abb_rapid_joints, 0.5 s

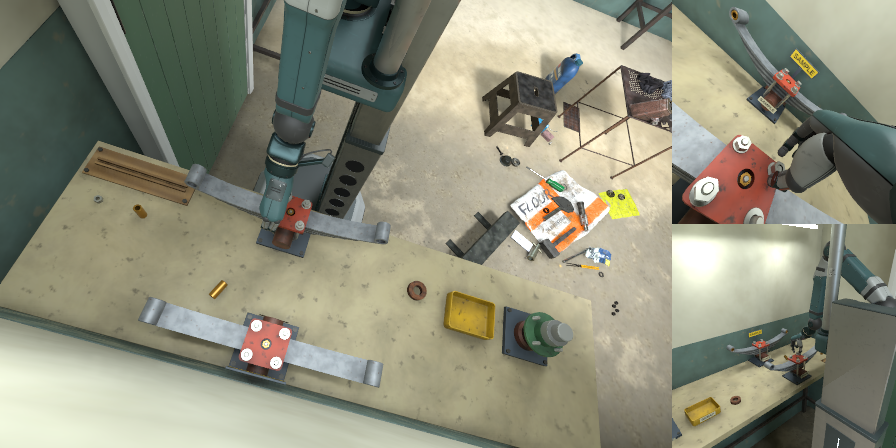R joints -88 45 129 -31 0, 61 454 144, 0 0 -100, 3 100 0, 16, tips 10 23 125, 15 64 125, 7 43 74. Torso joints 824. Base. Camera -1 741 866, -9 -41 -91, -95 -24 21
MoveAbsJ [-88.0,44.9,129.0,-30.6,-0.1], vmax, fine, tool0;
g_MoveTo 15.9;
Set_thumb [10.2,22.8,125.3];
Set_index [15.0,64.3,125.4];
Set_middle [6.7,43.2,73.8];
Set_torso [824.4];
Set_base [0.0,0.0,0.0];

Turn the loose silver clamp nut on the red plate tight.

MoveAbsJ [-85.6,44.1,133.1,-34.3,-0.2], vmax, fine, tool0;
g_MoveTo 9.0;
Set_thumb [14.9,29.2,124.8];
Set_index [14.8,64.3,125.6];
Set_middle [6.7,43.2,73.9];
Set_base [-0.1,0.0,0.0];
